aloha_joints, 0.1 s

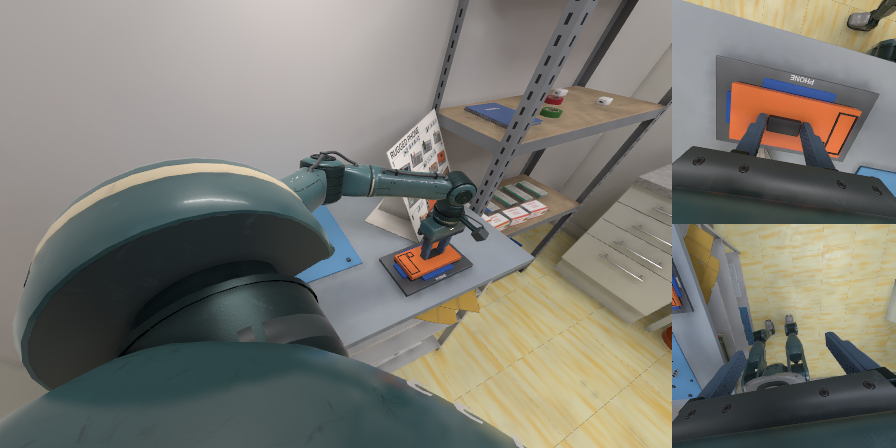R joints 121 41 -89 119 -59 97 -100, 328 -130 370, 0 0 -100, 0 -100 0, 110. L joints 63 44 -74 74 74 -82 -69, 533 303 48, 0 -2 -100, -99 13 0, 47. Torso joints 478. Base. Head 58 43. Camera 73 70 562, 39 62 -68, 85 -53 0
[1.104, 0.770, -1.284, 1.294, 1.285, -1.426, -1.209, 0.43, 2.112, 0.723, -1.549, 2.083, -1.028, 1.695, -1.742, 1.00, 0.478, 0.000, 0.000, 0.000, 1.015, 0.749]

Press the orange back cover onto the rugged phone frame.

[1.112, 0.777, -1.279, 1.307, 1.289, -1.439, -1.205, 0.53, 2.111, 0.724, -1.549, 2.084, -1.028, 1.694, -1.742, 1.00, 0.479, 0.000, 0.000, 0.000, 1.015, 0.749]
